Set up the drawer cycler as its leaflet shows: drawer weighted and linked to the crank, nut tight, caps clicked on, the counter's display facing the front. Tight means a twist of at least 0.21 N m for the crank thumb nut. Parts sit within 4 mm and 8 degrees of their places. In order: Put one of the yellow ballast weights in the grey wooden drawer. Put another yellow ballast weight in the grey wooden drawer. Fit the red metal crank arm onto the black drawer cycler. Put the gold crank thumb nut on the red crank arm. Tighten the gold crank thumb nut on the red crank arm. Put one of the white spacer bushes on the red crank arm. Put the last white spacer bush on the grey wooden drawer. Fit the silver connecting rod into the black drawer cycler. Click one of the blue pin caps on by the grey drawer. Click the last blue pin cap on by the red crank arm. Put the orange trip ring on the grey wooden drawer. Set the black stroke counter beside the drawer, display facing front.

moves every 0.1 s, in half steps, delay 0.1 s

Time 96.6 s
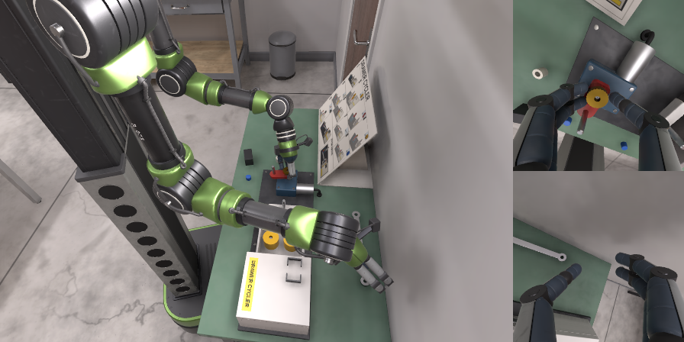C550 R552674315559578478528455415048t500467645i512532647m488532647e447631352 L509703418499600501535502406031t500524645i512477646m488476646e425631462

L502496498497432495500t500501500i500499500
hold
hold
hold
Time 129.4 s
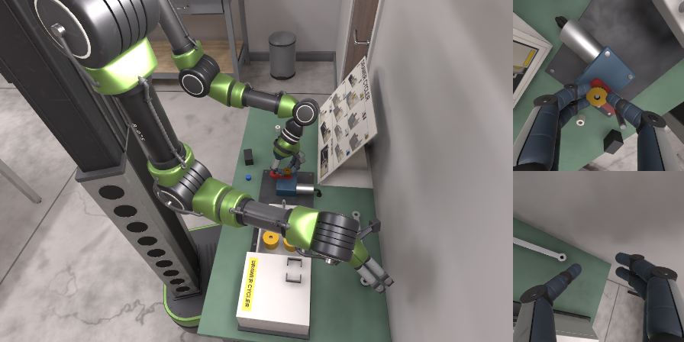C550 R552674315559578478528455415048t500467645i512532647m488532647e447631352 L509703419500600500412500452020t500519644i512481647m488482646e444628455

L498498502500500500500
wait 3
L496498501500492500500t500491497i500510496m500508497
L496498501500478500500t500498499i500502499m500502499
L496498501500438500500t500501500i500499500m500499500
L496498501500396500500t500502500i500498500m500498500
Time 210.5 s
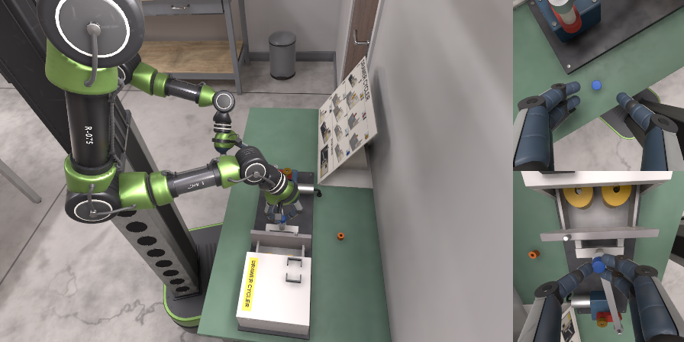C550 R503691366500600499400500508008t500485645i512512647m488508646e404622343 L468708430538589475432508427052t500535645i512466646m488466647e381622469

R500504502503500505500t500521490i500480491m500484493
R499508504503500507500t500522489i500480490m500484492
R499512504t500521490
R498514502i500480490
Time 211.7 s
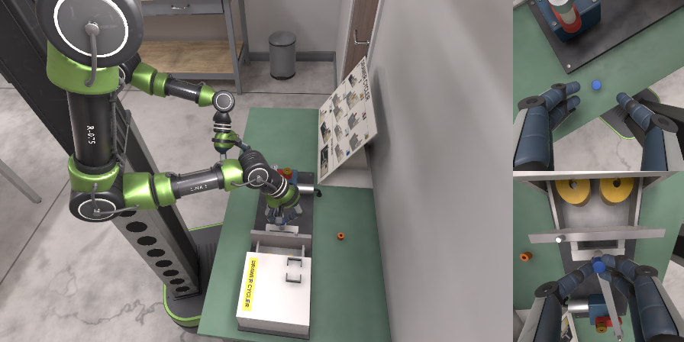C550 R502696366497600500400497508007t500486644i512512646m488507646e405623344 L468707431538589475432508427052t500535645i512466646m488466647e381622469

hold
hold
R500514500502500502500
Rt500519491i500478490m500485493
Rt500520490i500481492m500483491
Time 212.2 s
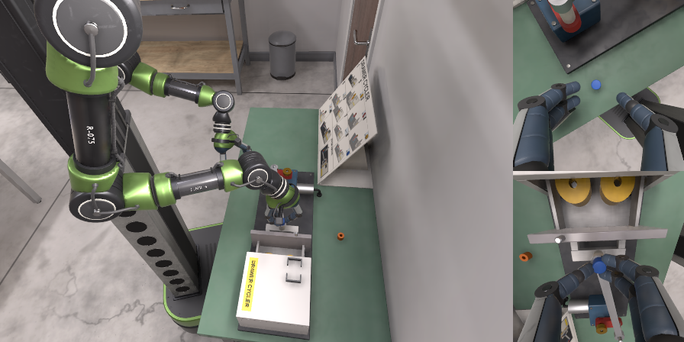C550 R502696366497600501400497508007t500486643i512513646m488507646e405623344 L468708430538589475432508427052t500535645i512466646m488466647e381622469

hold
R502500500500500500500
hold
hold
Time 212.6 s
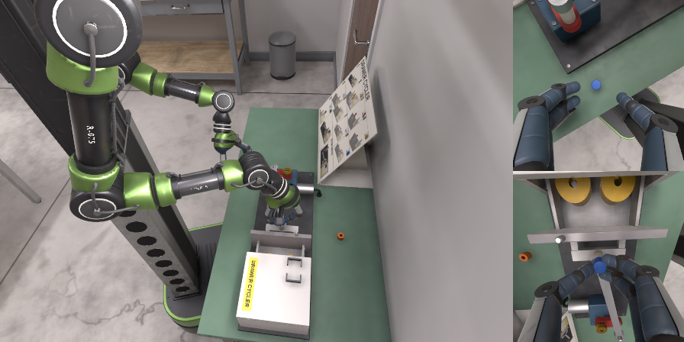C550 R502696366497600501400497508006t500487643i512514646m488506645e406623344 L468708430538589475432508427052t500535645i512466646m488466647e381622469

hold
R500500500
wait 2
Rt500519491i500479491m500484492
hold
R500500500
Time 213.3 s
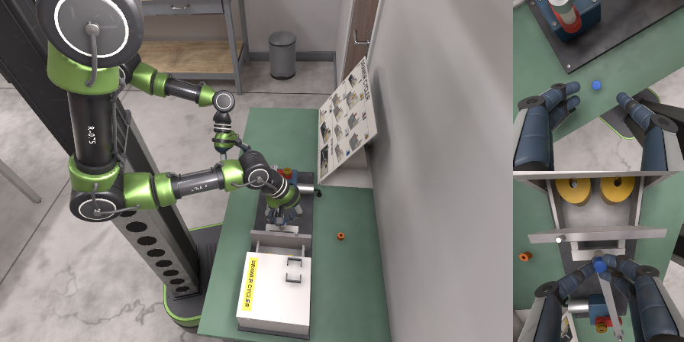C550 R502696366497600501400497508006t500487643i512514646m488506646e405623344 L468707430538589475432508427052t500535645i512466646m488466647e381622469

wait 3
R500508500t500513495i500486495m500489495 L505508497508500510500t500495500i500505500m500505500
R498512500t500503499i500497499m500497499 L512516492517502521500
R498502500t500499500i500501500m500501500 L519526487525502533500t500495500m500505500
R500484498t500498500i500502500m500502500 L523532486529500542500t500495500i500504500m500506500
R511458498502506500500t500497500i500503500m500503500 L525534486529500544500t500495500i500504500m500506500
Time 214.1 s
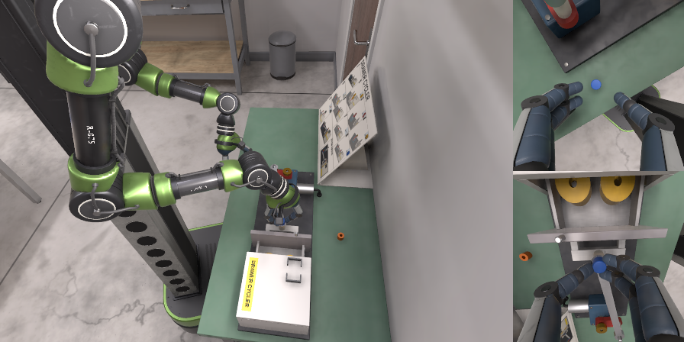C550 R502696366498600501400497508009t500485644i512515646m488507646e405623344 L469710430529594481431507428043t500531646i512470646m488470647e387624471

R525436496503514496500t500495500i500505500m500507500 L523532486527500541500t500495500i500504500m500506500
R560432494506532489500t500485501i500513500m500517499 L516532489522500534500t500495500i500504500m500506500
R593442492510552479500t500482501i500516500m500523500 L512534492518500525500t500495500i500504500m500506500
R628462490511572471500t500487502i500513500 L507528495511500516500t500495500i500504500m500506500
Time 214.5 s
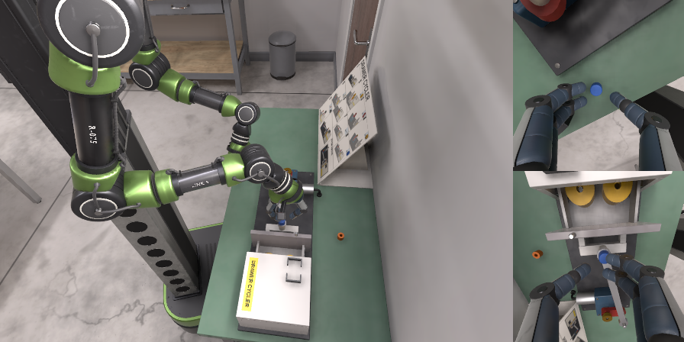C550 R506688366499600503401499515023t500478644i512521647m488515646e406624345 L472715428507600495430502429032t500525646i512475646m488477647e404630469

R648482489514584468500t500494501 L504522499t500495500i500504500m500506500
R658498489514590466500 Lt500495500i500504500m500506500
R656514489514588466500t500499500 Lt500495500i500504501m500506500
R632550490511574470500 Lt500495500i500504501m500506500
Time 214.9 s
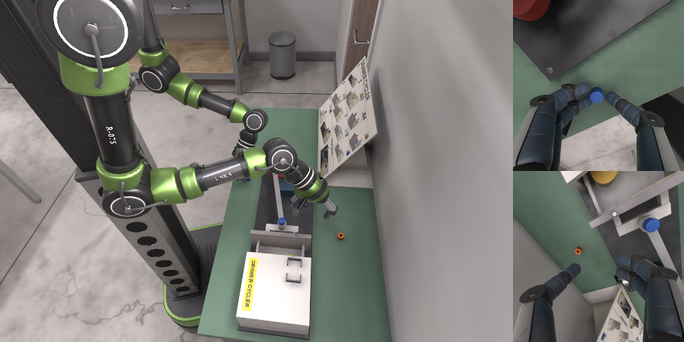C550 R528684364517598507417511555051t500465645i512534647m488533646e421629349 L473720427500600500430500429020t500518646i512479646m488484647e411631467

R599584493508556477500 L498502500t500495500i500505500m500506500
R558604496505532485500 Lt500500499i500506500m500501500
R525602498 Lt500501499i500506499m500500499
R506586501 Li500506500
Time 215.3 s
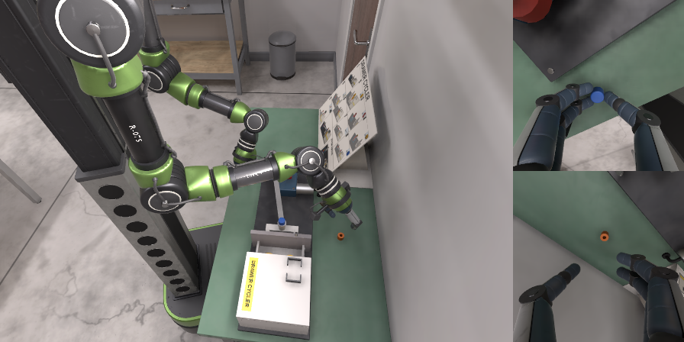C550 R547695363532595504443516580052t500465645i512534647m488533646e437631353 L474719428500600500430500429013t500516646i512485647m488487648e411631467

R498564502500502498500 Li500501500m500502500
R498540502 Lt500494499i500503499m500506499
R496522499 Lt500489496i500506497m500509497
R498510500 Lt500486495i500509496m500511496
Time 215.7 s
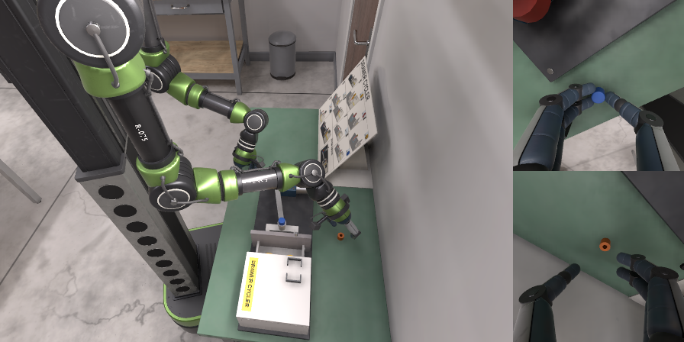C550 R548707363534594503445517582052t500465645i512534647m488533646e440631354 L473720427500600500430501429013t500517645i512487647m488487647e411631467

R498506500 Lt500488495i500509496
R498502500 Li500510496
Lm500511496
hold
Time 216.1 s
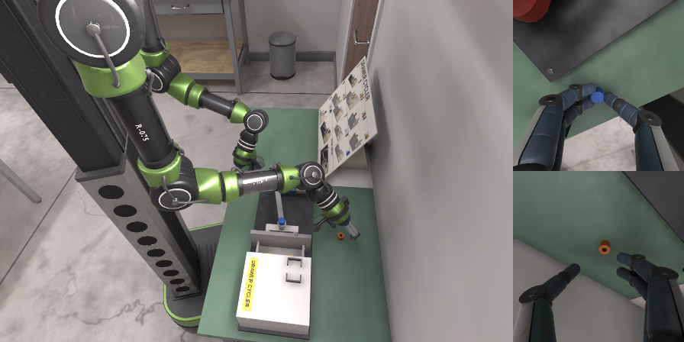C550 R548709363534594503445517582052t500465645i512534647m488533646e441631354 L474720427500600500430500429010t500515645i512488646m488488647e411631467

hold
hold
hold
R496498499
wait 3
L498484500
L498464500
L498434500
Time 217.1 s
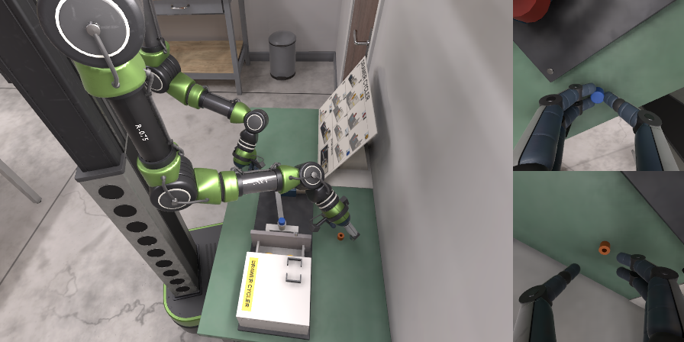C550 R548708363534594503445517582052t500465645i512534647m488533646e441631354 L473719427500600500430500429009t500515645i512488646m488489647e411631467

L498410500
L505382497
L519368493500496500500
L554382481500488500500
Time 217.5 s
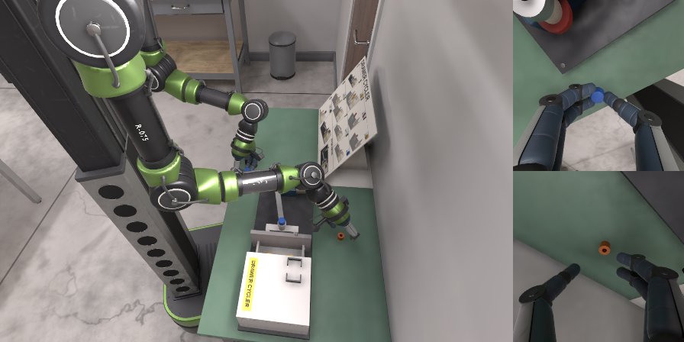C550 R548708363534594503445517582052t500465645i512534647m488533646e440631354 L474707427500600500430500429009t500515645i512488646m488489647e407630468

L588412473500480500500
L605448466500478500500
L603476467500478502500
L582494472500482500500
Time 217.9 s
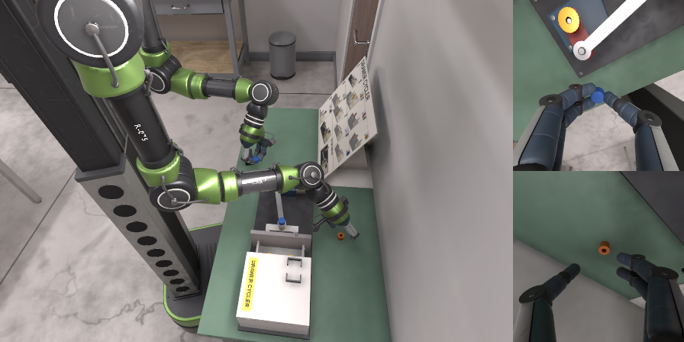C550 R548708363534594503445517582052t500465645i512534647m488533646e440631354 L485691424501600500436500423009t500515645i512488646m488489647e415631465

L560502480500488500500
L532504489500492500500
L515506495
hold
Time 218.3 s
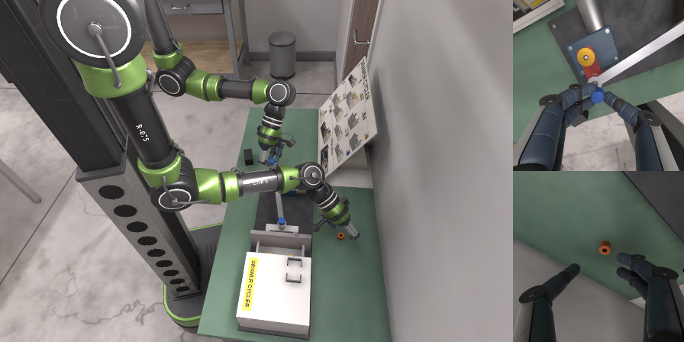C550 R548709363534594503445517582052t500465645i512534647m488533646e440631354 L497691420500600500442500418009t500515645i512488646m488489647e425631462

R498498502 L500504500
hold
hold
hold
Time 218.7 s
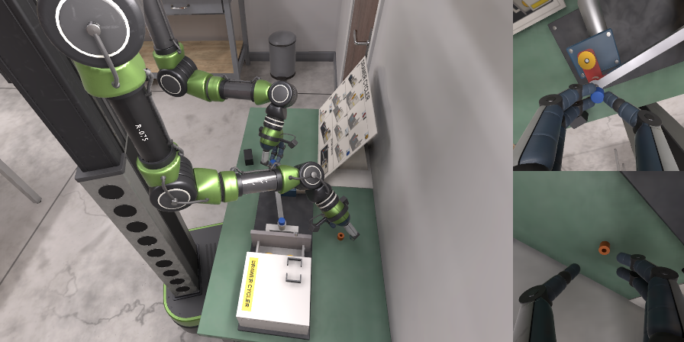C550 R548708363534594503445517582052t500465645i512534647m488533646e440631354 L497691420500600500443500418009t500515645i512488646m488489647e426631462

hold
L498500502500500498500t500483492i500514494m500516492
L498502502503500496500t500479489i500517492m500519490
L500506502505500497500t500479490i500518492m500520490
L500506502505500497500
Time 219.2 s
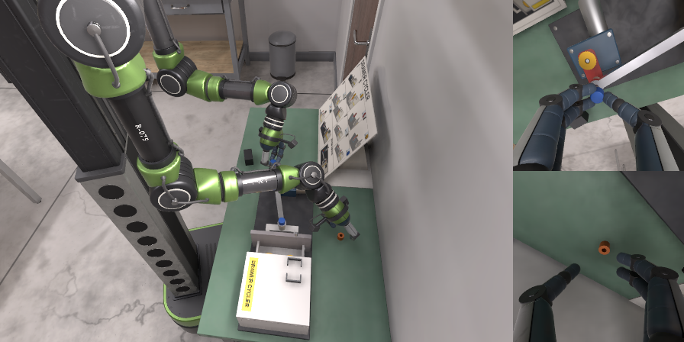C550 R548708363534594503445517582052t500465645i512534647m488533646e440631354 L497692420501600501443501418008t500514644i512488646m488489646e425631462

L500508502505500497500
L500510500
L498512500
L498512500
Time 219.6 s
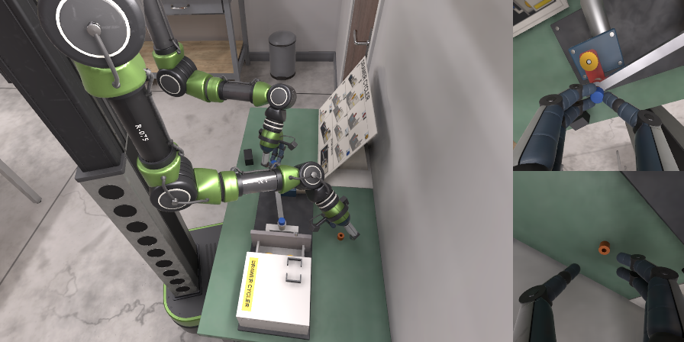C550 R548708363534594503445517582052t500465645i512534647m488533646e440631354 L498693420502600503443504418008t500514644i512488646m488489646e425631462

L498512502
L498512502
L498512502
L498512500
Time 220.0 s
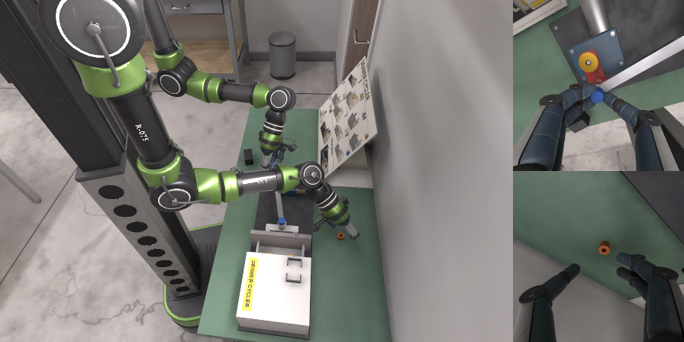C550 R548708363534594503445517582052t500465645i512534647m488533646e440631354 L498695420502600503443504418008t500514644i512488646m488489646e425631462

L498512500
L498516500
L498516502
hold
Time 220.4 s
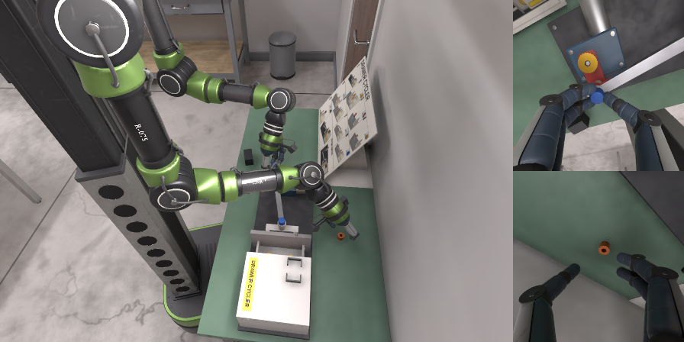C550 R548708363534594503445517582052t500465645i512534647m488533646e440631354 L498696420502600503443504418008t500513644i512488646m488489646e426631462

Lt500479490m500518492
hold
L498514502
L500500500
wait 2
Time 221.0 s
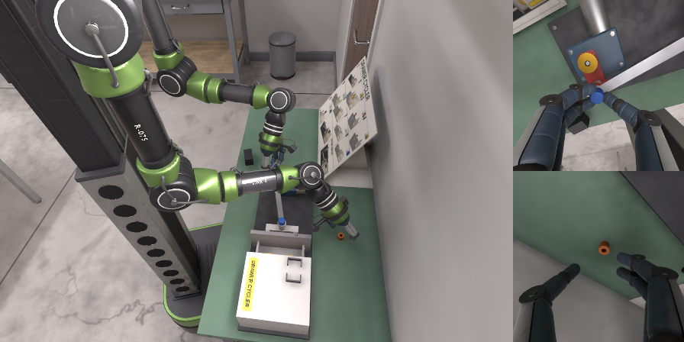C550 R548708363534594503445517582052t500465645i512534647m488533646e441631354 L498696420502600503443504418008t500513644i512488646m488489646e426631461

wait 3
L498498500
hold
L498500500
hold
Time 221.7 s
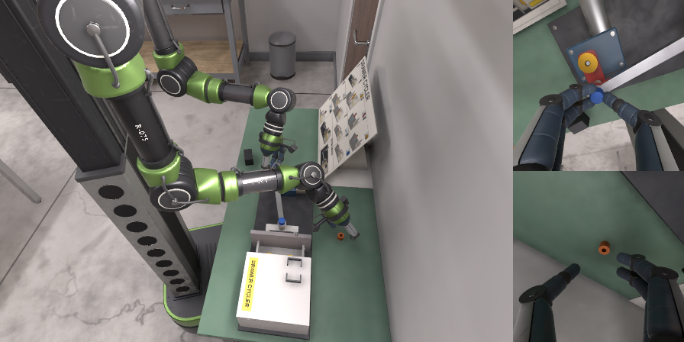C550 R548708363534594503445517582052t500465645i512534647m488533646e440631354 L498696420502600503443504418008t500513644i512488646m488489646e426631461

L498498500
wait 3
R498490500504512501500 L498500502t500484493i500513495m500514494
R498482500508522499500 Lt500494498i500505498m500505498
R498480502510526500500 L495490503t500501500i500499500m500499500
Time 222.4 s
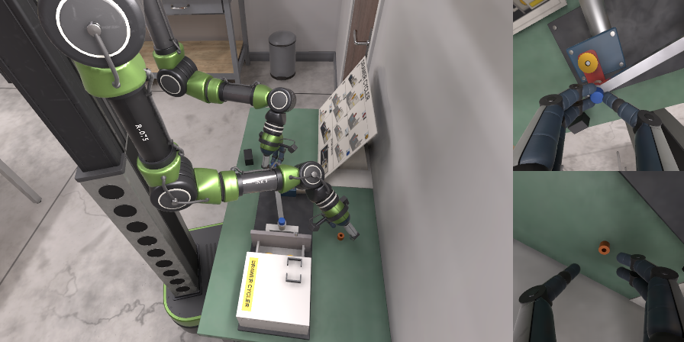C550 R548708363534594503447516583052t500465645i512534647m488533646e440631354 L498696420502600503443504418008t500514644i512488646m488489646e426631462

R498486502508524499500 L493478507500496500500t500502500i500498500m500498500
R498494502506518501500 L479470525498486502500t500503500i500497500m500497500
R498500500 L465472547493472503500t500503500i500497500m500496500
R498502500 L444492576491456503500t500512501i500487500m500486500
